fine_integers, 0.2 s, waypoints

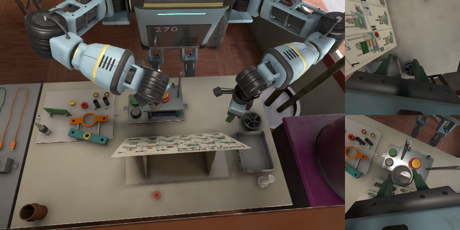R 409 -125 213, -41 -7 -91, -54 82 18, 50. L 459 183 143, 0 0 -100, -91 42 0, 54. Base. Camera 808 -98 866, -44 6 -90, 7 100 4
40879,-12471,21293,8295,-25798,-816,5014,45894,18291,14275,16914,-26466,59,5387,0,0,0

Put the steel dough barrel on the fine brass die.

38800,-10635,21057,6211,-25663,-393,4013,45872,18290,14283,16914,-26466,70,5387,1,-12,-2
